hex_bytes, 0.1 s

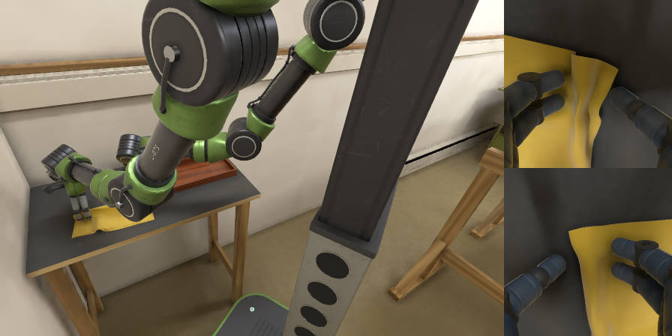R -356 686 767, 5 99 -9, 44 -10 -89, 39, tips 0 -28 145, 12 28 146, -12 28 146. L -512 687 683, 4 99 -10, -44 11 89, 39, tips 0 28 145, 12 -28 146, -12 -28 147. Base. Camera 1526, 4 57 82, 100 -7 0

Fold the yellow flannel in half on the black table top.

800800800800800800AF58008008008008008008008008008017FE805800800800AF4800800800800800800800800800800800800
